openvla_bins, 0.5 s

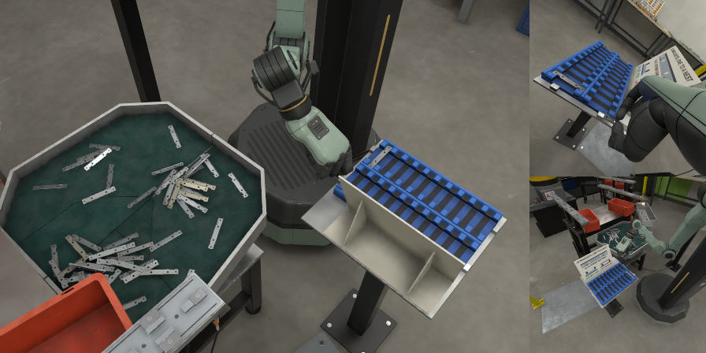R 134 -17 1094, 6 57 82, 72 54 -43, 0, tips 22 43 129, 24 69 131, 8 54 75, -14 52 67. Base. Camera 1010, -1 -58 -81

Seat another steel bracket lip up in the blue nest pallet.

184 139 143 131 128 127 0 128 128 128 128 128 128 128 128 128 128 128 128 128 128 128
